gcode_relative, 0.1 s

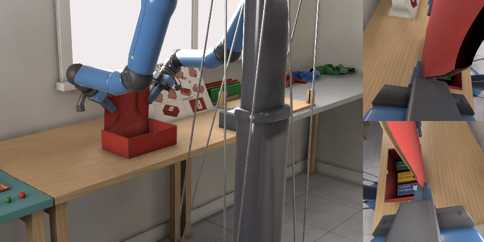R 578 -59 161, -4 71 -70, 99 15 9, 4. L 551 138 160, 16 -69 -70, -99 -14 -8, 13. Base. Camera -1184 1132 675, 76 -59 -27, -61 -79 1

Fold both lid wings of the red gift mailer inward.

T1 G91 G1 X0.0 Y0.0 Z0.0 A0.1 B0.0 C0.2 S2.3
T2 G91 G1 X0.0 Y0.0 Z0.0 A0.0 B0.0 C0.0 S3.9
